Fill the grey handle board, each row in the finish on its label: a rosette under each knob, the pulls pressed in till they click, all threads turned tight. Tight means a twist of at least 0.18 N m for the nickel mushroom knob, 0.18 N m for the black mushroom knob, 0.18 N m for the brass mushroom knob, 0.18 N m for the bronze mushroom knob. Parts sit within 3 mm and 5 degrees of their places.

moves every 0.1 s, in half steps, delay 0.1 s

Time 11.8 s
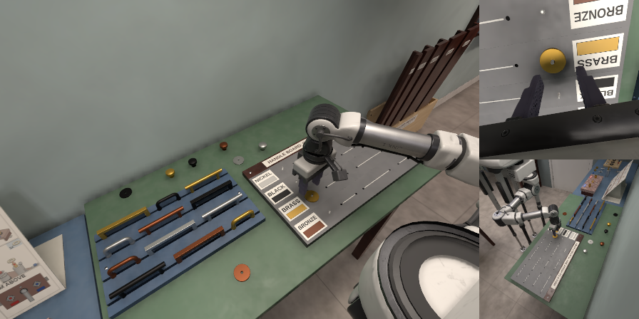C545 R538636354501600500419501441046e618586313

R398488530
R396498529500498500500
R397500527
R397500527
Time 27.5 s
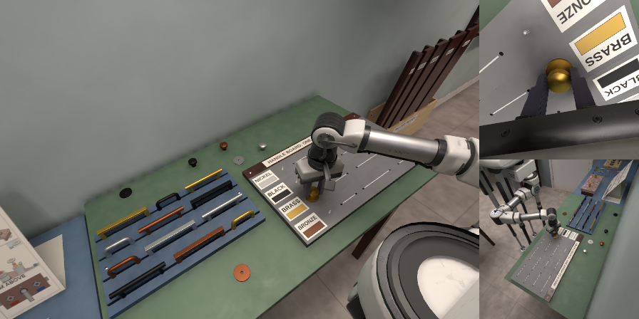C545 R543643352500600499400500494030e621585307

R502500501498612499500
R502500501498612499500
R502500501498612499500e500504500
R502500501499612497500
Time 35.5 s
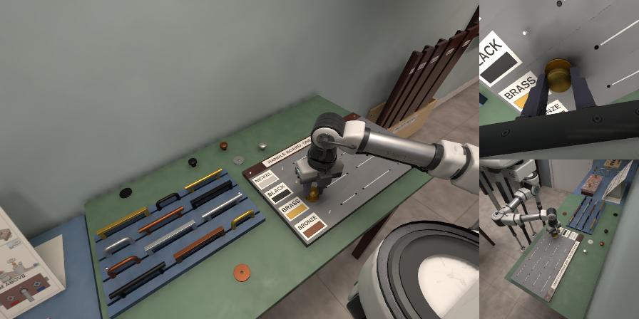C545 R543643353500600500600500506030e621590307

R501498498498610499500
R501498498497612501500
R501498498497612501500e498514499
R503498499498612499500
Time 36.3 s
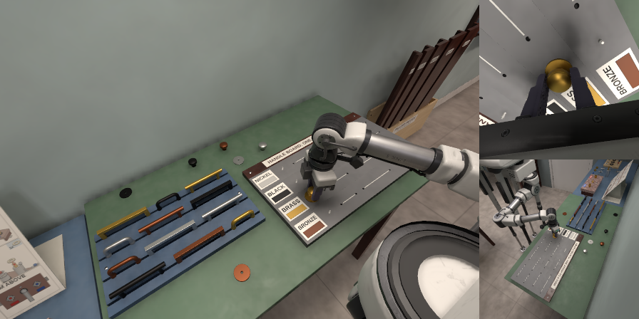C545 R543643353499600500498500400030e621594306

R500498500498436499500
R500498500498396499500
R500498500500388500500e499496502
R501500498500388500500
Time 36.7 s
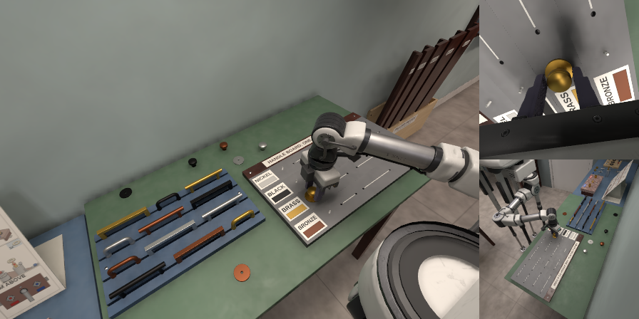C545 R543643353500600500542500409036e621593307

R501500498500390500500
R500500500500390500500
R500500500500388500500
R500500500502388501500
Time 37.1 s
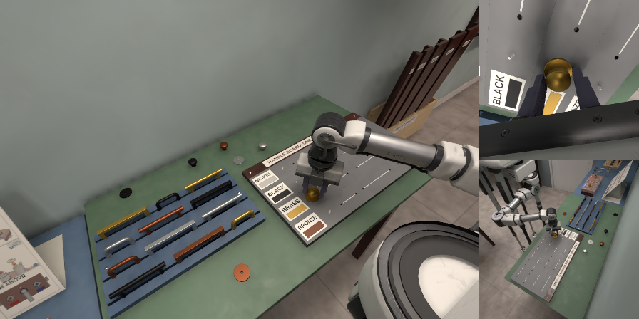C545 R543643353500600499595500469036e621591307

R500500500502388501500e501498498
R500500500502388501500
R500500500500388500500
R500500500500390500500
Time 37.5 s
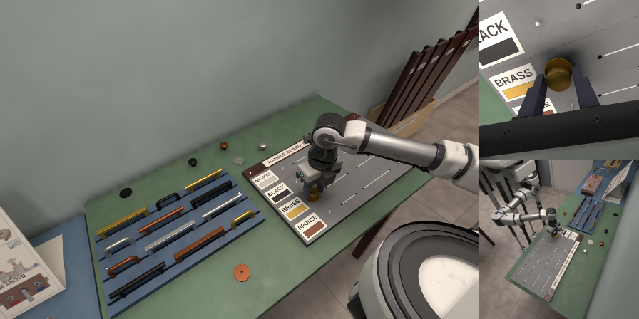C545 R543643352500600500586500550036e621590307

R500500500502390501500
R500500500502388501500e501500498
R500500500500388500500
R500500500500390500500
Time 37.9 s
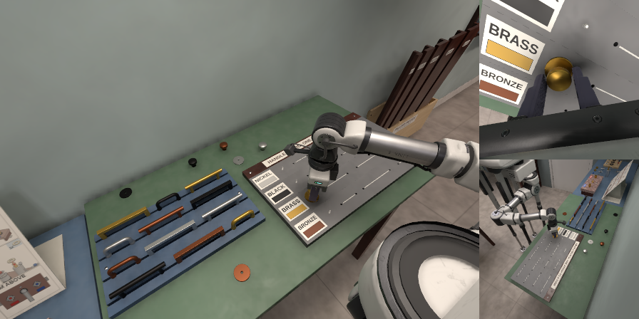C545 R543643352500600500521500598036e621588307

R500500500500390500500
R500500500500388500500
R500500500502388501500
R500500500502388501500e502504496
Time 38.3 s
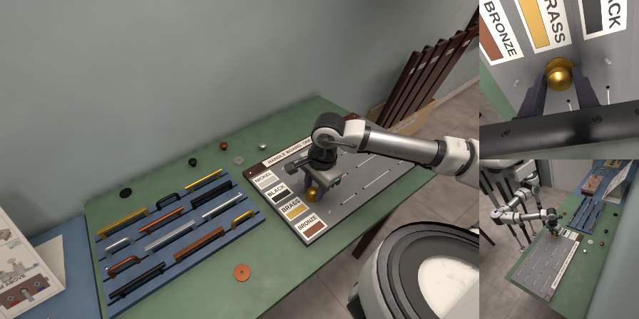C545 R543643353500600500442500581036e621586307

R500500500500388500500
R500500500500390500500
R500500500500390500500
R500500500500388500500
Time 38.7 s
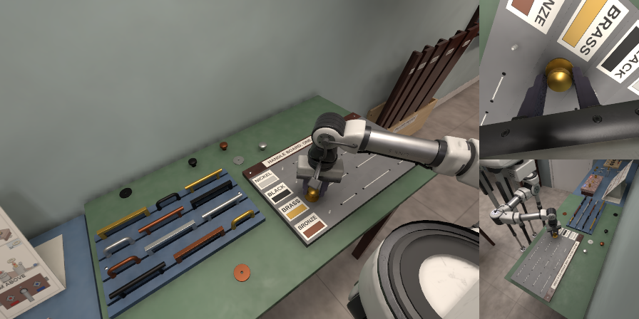C545 R543643353500600500401500512036e621586307

R500500500500388500500e499500502
R500500500502388501500
R500500500502396501500
R500500500500436500500
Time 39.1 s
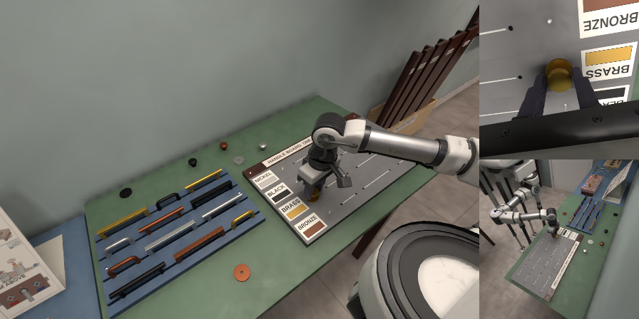C545 R543643353500600500425500434036e621585307

R500500500500476500500
R500500500500496500500
hold
R500500500500508500483
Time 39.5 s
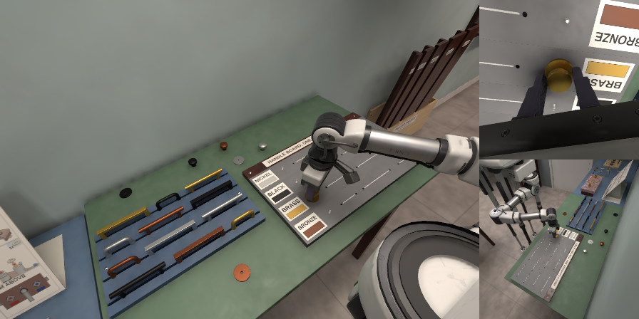C545 R543643352500600500439499421036e621584307

R500500500500546500500
R500500500498588499487e499504502
R500500500498608499500
R499500502500612500500e500506500
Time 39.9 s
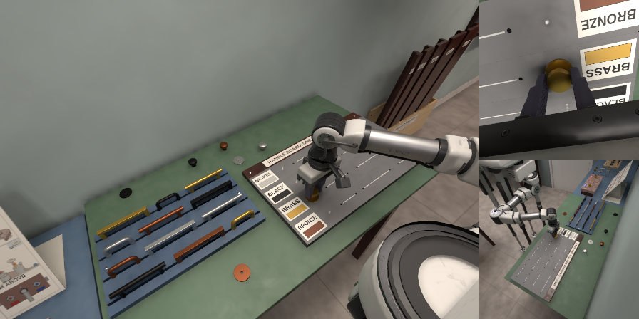C545 R543643352500600499411500455031e621585307

R499500502500612500500
R501500503500612500500e497508501
R502500501498612499500
R502500501498612499500
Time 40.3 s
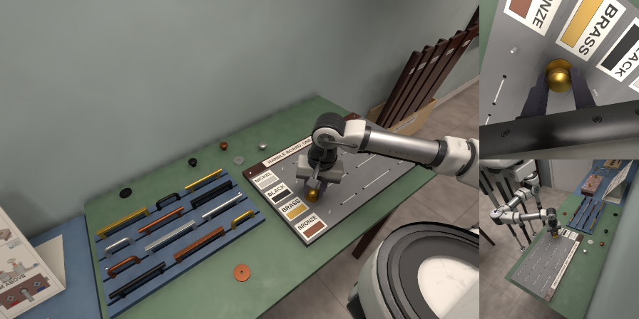C545 R543643352499600500407500536030e621586307

R502500501498612499500e500504500
R502500501499612497500
R502500501499612497500e499508502
R504500502498610499500
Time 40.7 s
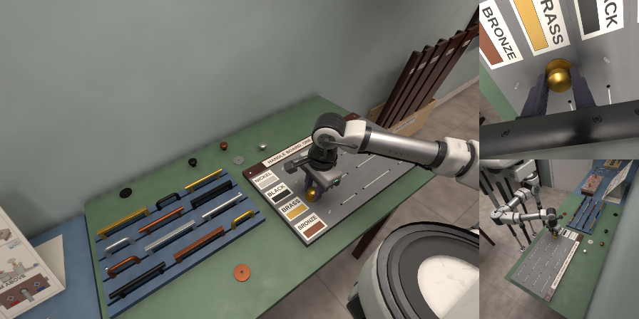C545 R543643353499600500464500593030e621587307

R503500499496610498500
R503500499496612498500
R503500499496612498500e499510502
R503500499497612501500
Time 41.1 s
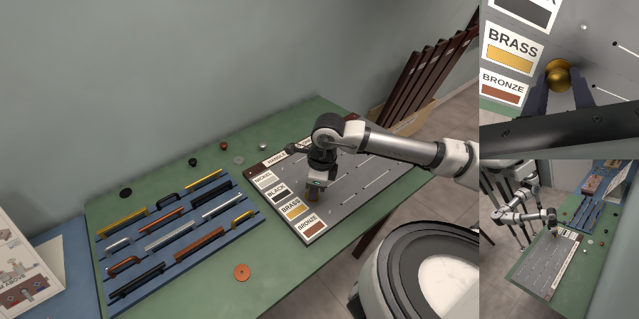C545 R543643353500600500544500590030e621588307

R503500499497612501500
R504500497497612501500
R504500497497612501500
R502500496497612501500e498512499
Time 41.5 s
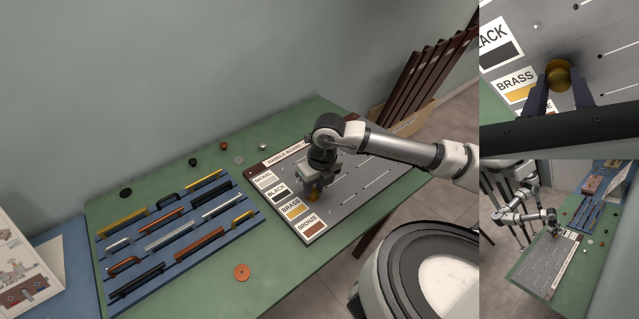C545 R543643353500600501596500527030e621589307

R501500498497610501500
R501500498497610501500
R501500498497612501500
R501500498497612501500e498514499
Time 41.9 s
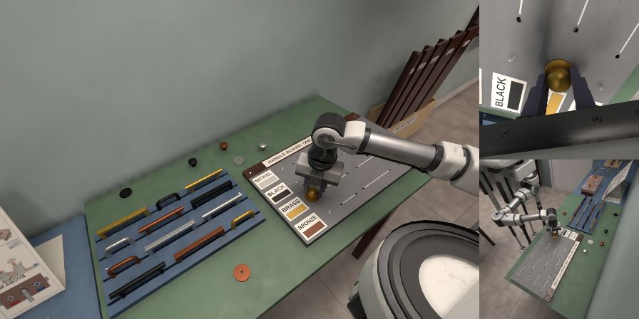C545 R543643353500600500585500447030e621591307

R501498498498612499500
R501498498498612499500
R501498498498612499500
R500498500498596499510e495512504
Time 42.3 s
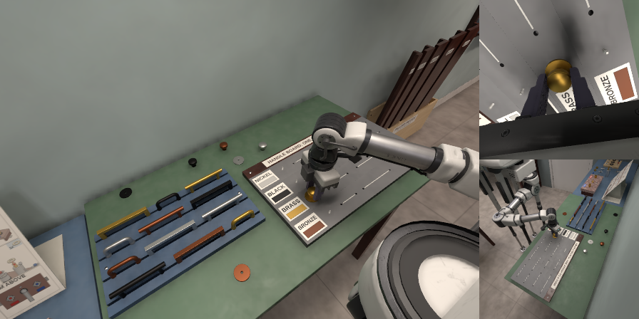C545 R543643353500600500517500402030e621593306

R500498500498518499506
R500498500497436501500
R500498500498396499500
R500498500500388500500
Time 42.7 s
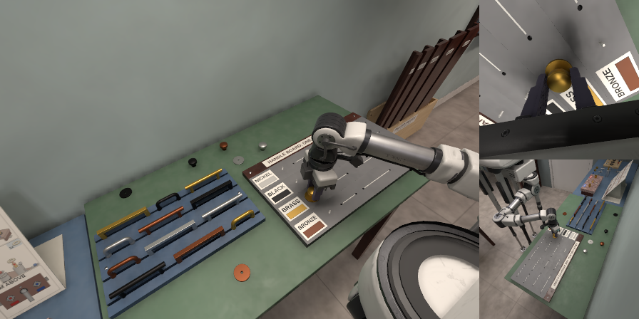C545 R543643353500600500522500402030e621594306

R500498500500388500500
R501500498500388500500
R501500498500388500500e504496497
R500500500500388500500
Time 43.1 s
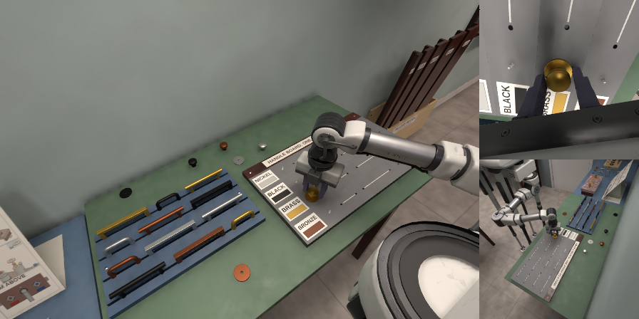C545 R543643352500600500587500451036e621591307

R499500502502388501500
R498500499502388501500
R500500500500388500500e503496499
R500500500500388500500
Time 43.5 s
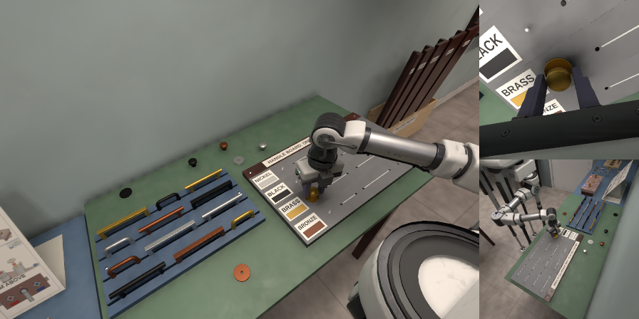C545 R543643352500600500595500532036e621589307

R500500500500388500500
R500500500502388501500
R500500500501390503500
R500500500500390500500e500502500
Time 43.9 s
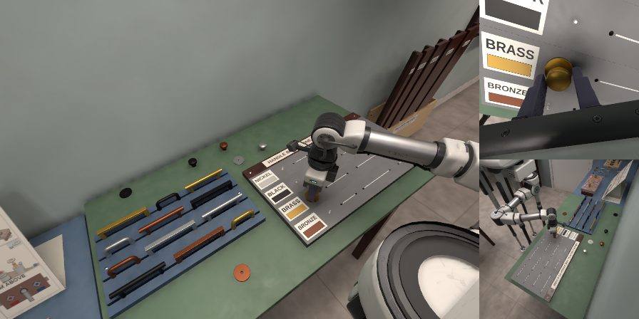C545 R543643353500600500540500592036e621588307

R500500500500388500500
R498500499500388500500
R500500500502388501500
R500500500502388501500
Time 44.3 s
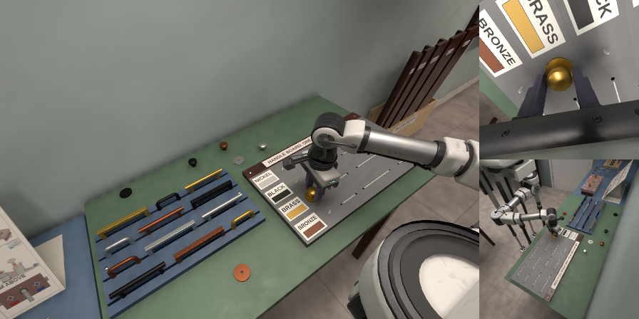C545 R543643352500600500459500591036e621587307

R500500500500388500500e499500502
R500500500500388500500
R500500500500390500500
R500498500500390500500
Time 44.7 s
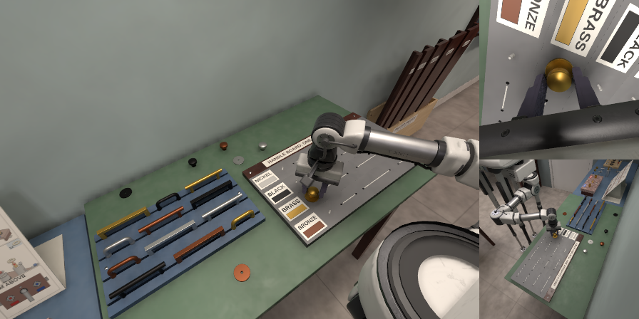C545 R543643353500600500405500530036e621586307

R500500500500388500500
R500502500502404501483
R500500500500482500500e500504500
R500500500500564500487
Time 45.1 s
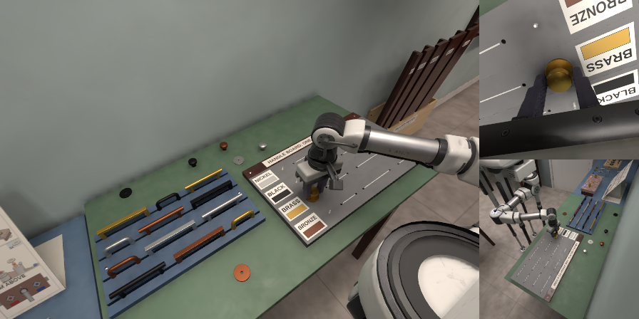C545 R543643352500600500408500462036e621584307

R500500500500604500500
R502500501500612500500e498508499
R502500501498612499500
R502500501498612499500
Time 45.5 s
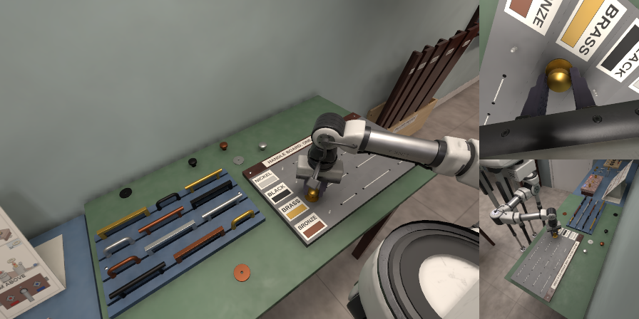C545 R543643352500600500406500535030e621586307

R502500501498612499500
R502500501498612499500
R502500501498612499500e500510500
R502500501498612499500
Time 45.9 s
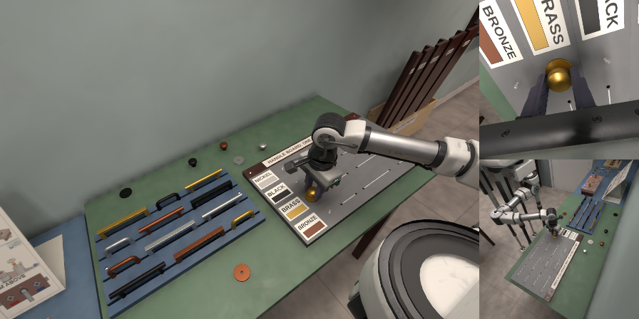C545 R543643353499600500463500593030e621586307

R503500499498612499500
R503500499496612498500
R503500499496612498500e498504504
R503500499496612498500
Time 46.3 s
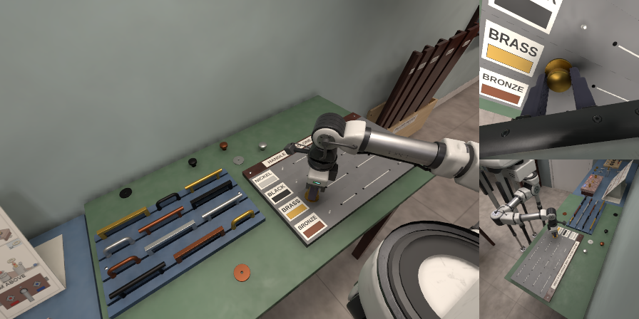C545 R543643353500600500544500590030e621588307

R503500499497612501500e498512499
R503500499497612501500
R503498499497612501500
R501498498497610501500e501508498
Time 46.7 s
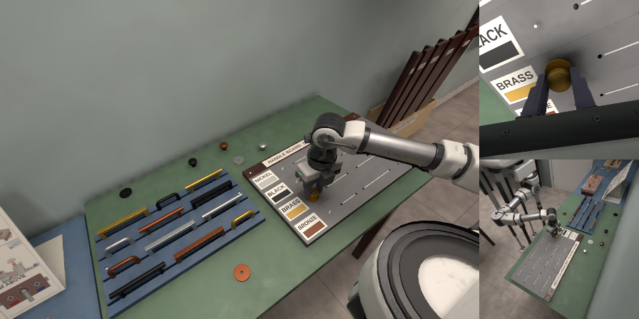C545 R543643353500600500596500527030e621589307

R501498498498610499500
R501498498498612499500
R501498498498612499500e501514498
R501498498498612499500
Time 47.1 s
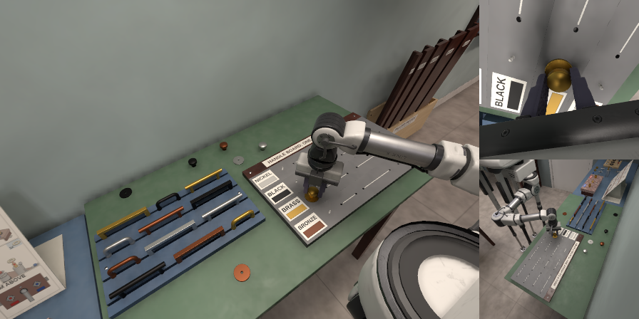C545 R543643353500600500585500447030e621590307

R501498498498612499500
R501498498498612499500
R501498498498612499500
R500498500498606499500e496516503
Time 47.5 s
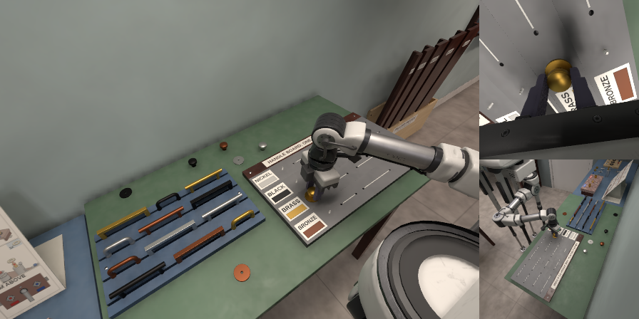C545 R543643353500600500519500402031e621593306

R500498500499568502500
R500500500500526500500
hold
hold
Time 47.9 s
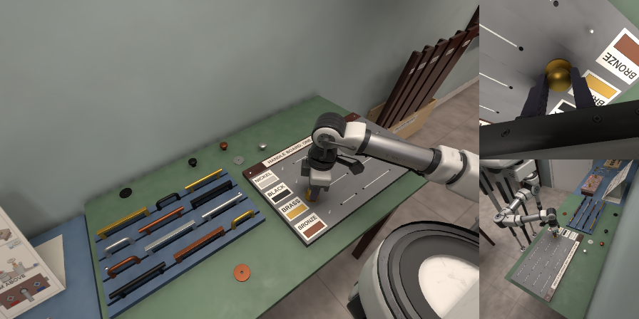C545 R543643353500600500479500402030e620595307

R500500500500502500513
hold
hold
hold
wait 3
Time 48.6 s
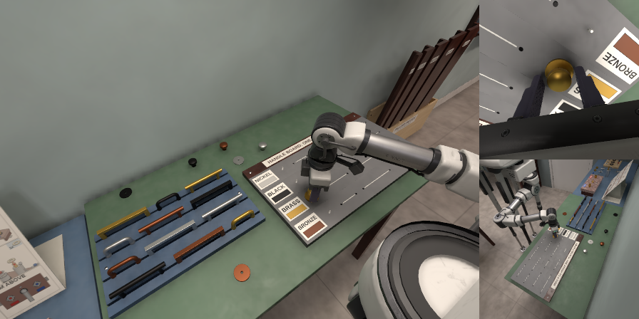C545 R543643353500600500479500402043e620595307

hold
R500482500
R496464503500500500511
R477454517500492500500e488450532
R455454537500484500500e466430559
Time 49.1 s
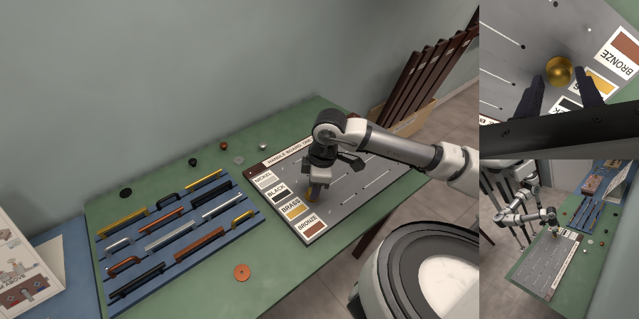C545 R543639353500600500479500402043e620593308

R435468554500476500500e448448577
R423484564500470500500e435478584
R419496568500466500500
R421498569500466500500
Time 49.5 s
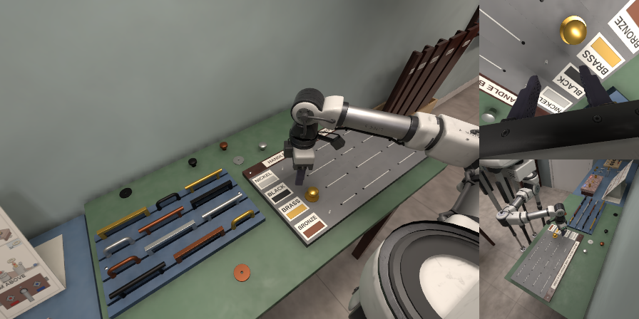C545 R530632364500600499495500400054e610582323

R421500569502466501500
R419500568502466501500
R419502568502466501500
R419502568502466501500
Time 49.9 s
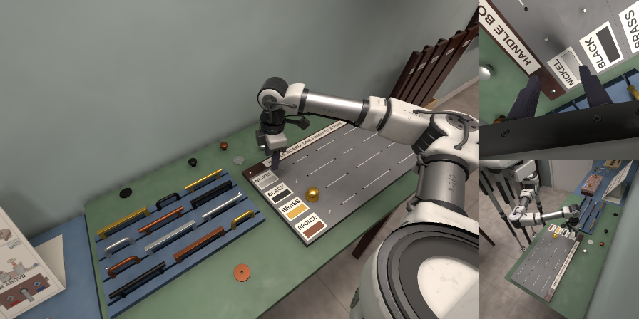C545 R513632379501600499521499402054e593581338

R422508567502466501500
R424516566502466501500
R433536558502466501500
R449550545502468501500
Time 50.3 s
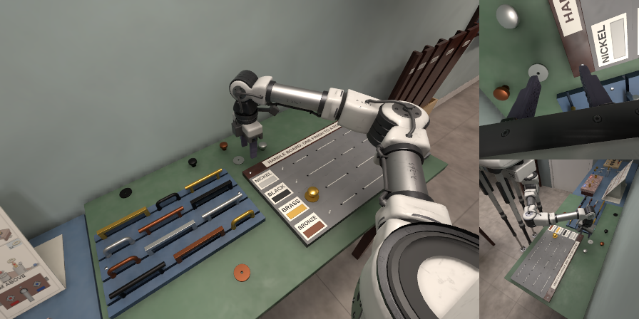C545 R496634394500600500545500411054e574581348

R473550526502474501500
R490542511502480501500
R501524503
hold
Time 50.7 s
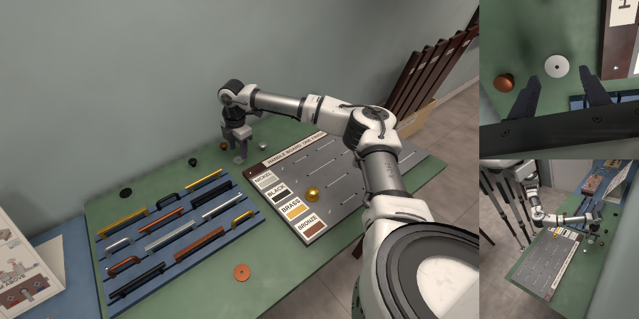C545 R488643400500600500562500422054e565585351

R500500500500500500500
R500500500
R500502500
R497512501
R495522502
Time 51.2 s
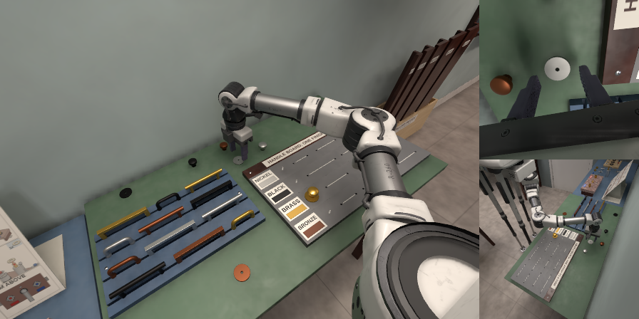C545 R488645400500600500563500422054e565585351

R495528502
R497530501501500498500
R500526500
R500518500
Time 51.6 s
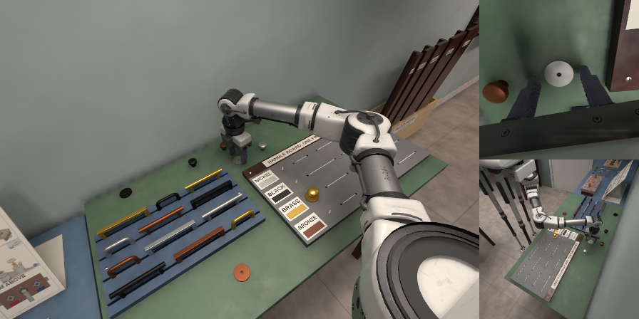C545 R487651400501600501563500422054e563588351

R502508501
hold
R500500500500500500460
R500500500500500500460
R500500500500500500460
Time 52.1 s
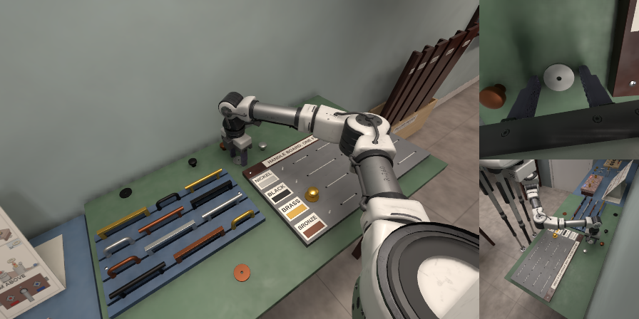C545 R488652401501600501563500422054e563589351

hold
R500500500500500500460
hold
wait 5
R500484500
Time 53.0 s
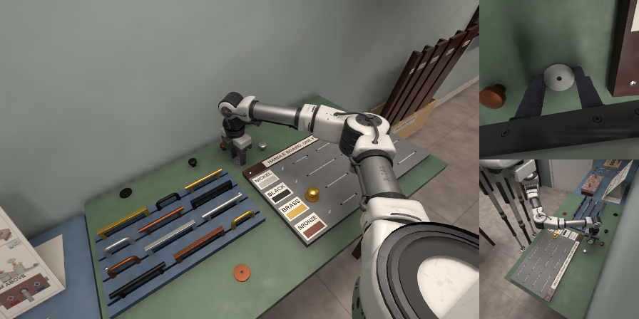C545 R488652401501600501563500422041e563589351

R503466499500498500500e502488501
R509442496500492500500e513478498
R522428489500484500500e522470496
R545430479500476500500
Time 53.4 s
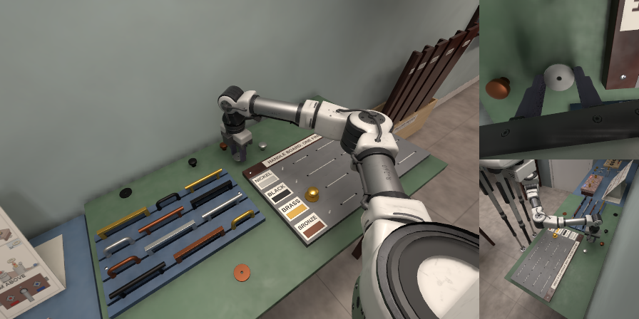C545 R488645400501600501565500424041e564586351

R567444468500470500500
R581464462500466500500
R588484458498464499500
R590500457498466499500
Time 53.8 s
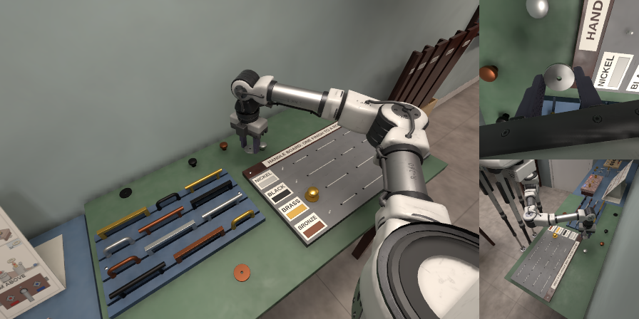C545 R501633394501600501580500439041e578581346

R588510458498466499500
R579524462500466500500
R564536468500466500500
R537538481498472499500
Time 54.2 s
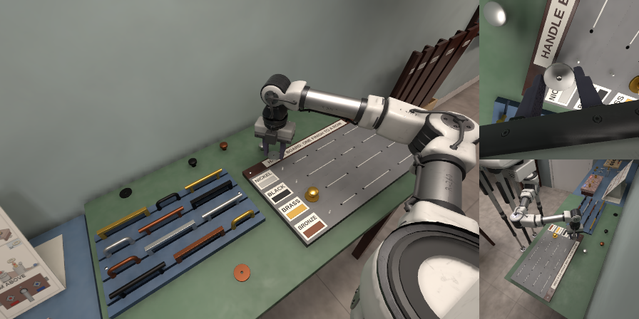C545 R520635385501600501593500462041e596582336

R514532494498480499500
R502520501
hold
hold
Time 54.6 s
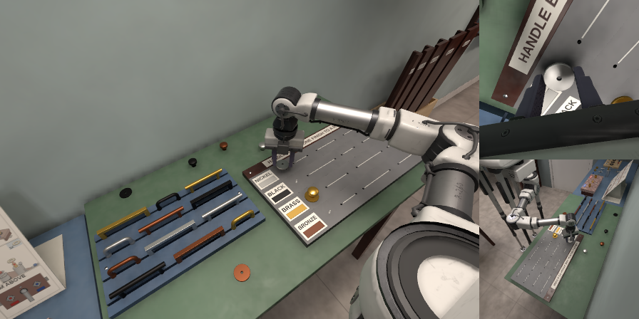C545 R525642382501600500597499477041e600586333

hold
R501502498
R502506496
R504510497502500501500
R503510499
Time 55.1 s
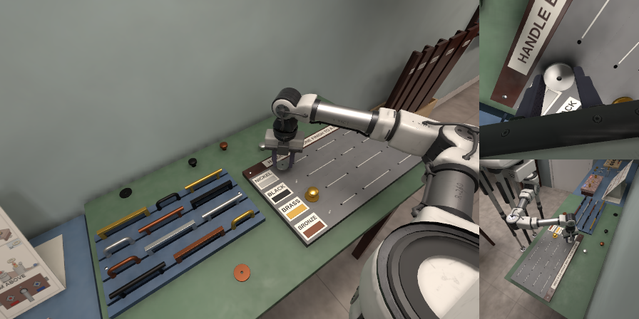C545 R525643382501600500597499477041e600586332

R500510500
R498510499
R500510500
R500510500
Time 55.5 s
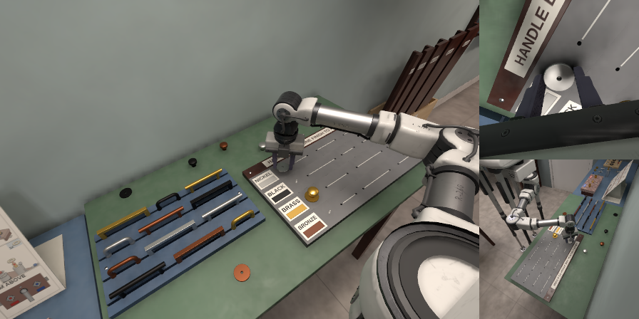C545 R525645382501600501597500477041e601587332

R500510500
R500510500
R500508500
hold
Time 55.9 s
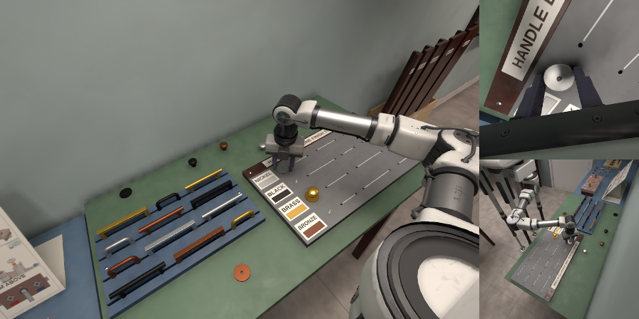C545 R525647382501600501597500477041e601588332

hold
R500500500500500500511
hold
hold
hold
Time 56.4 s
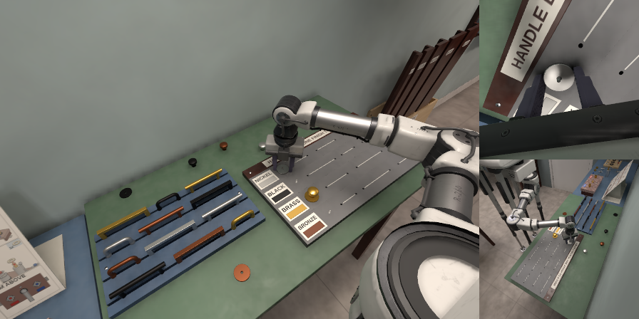C545 R525647382501600501597500477046e601588332

hold
hold
R500484500
R498466504500498500494
R492444516500492500500
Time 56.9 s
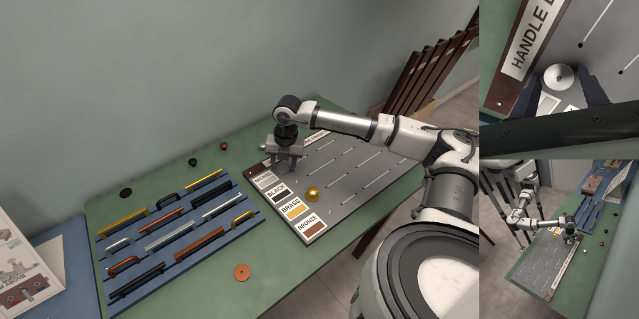C545 R525646382501600501597500477052e601588332

R484434535500486500500
R474448558498478499500
R462468580498472499500
R457488590500470500500
